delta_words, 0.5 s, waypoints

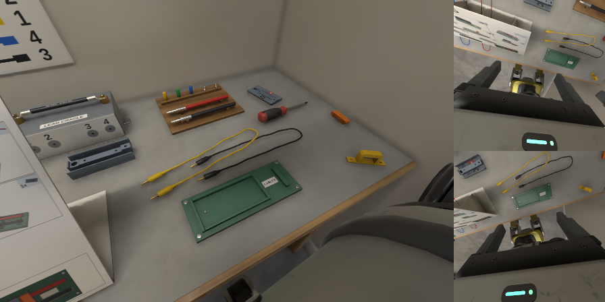R 14 -18 235, 0 100 0, 93 0 37, 106. L -209 -20 140, 0 100 0, 86 0 51, 110. Base. Head -30 47. Camera 374, 0 73 68, 100 0 0

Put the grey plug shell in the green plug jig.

R left 121 down 121 away 34 cw 33 close 9 L right 0 E500500
